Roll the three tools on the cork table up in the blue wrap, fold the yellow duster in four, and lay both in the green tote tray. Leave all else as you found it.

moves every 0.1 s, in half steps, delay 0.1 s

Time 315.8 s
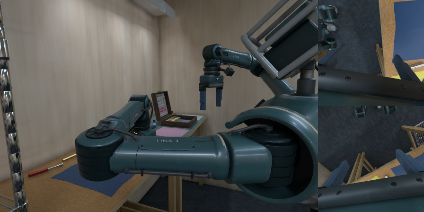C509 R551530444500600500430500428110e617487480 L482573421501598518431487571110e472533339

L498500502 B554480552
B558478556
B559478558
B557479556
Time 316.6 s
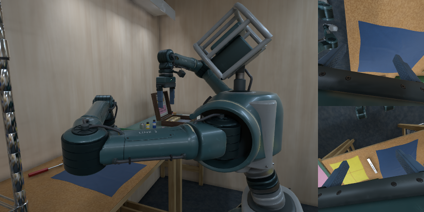C509 R506531468501600500455500411110e558487522 L447574426495598517413488547110e463533343

B510496511
B505497504
B508493503
B517487507
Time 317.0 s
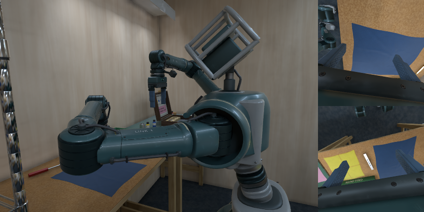C509 R499530470500600500460500409110e548487526 L442573425495598517411488543110e461533344

B526480511
B534475514
B540471516
B544468518
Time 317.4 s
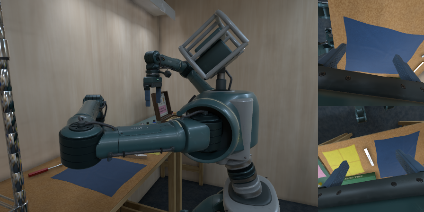C509 R492530479500600500462500407110e539487537 L436573433494598517409487541110e458533352

B546466519
B547466520
B547466520
B545467519
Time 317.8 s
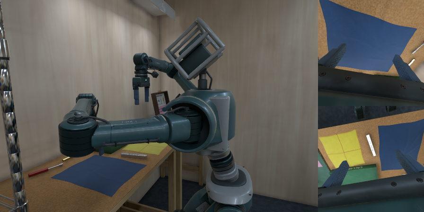C509 R476531496500600500467500405110e520487556 L423573446493598517407487535110e449533366

B541469517
B536473515
B530478513
B524483510
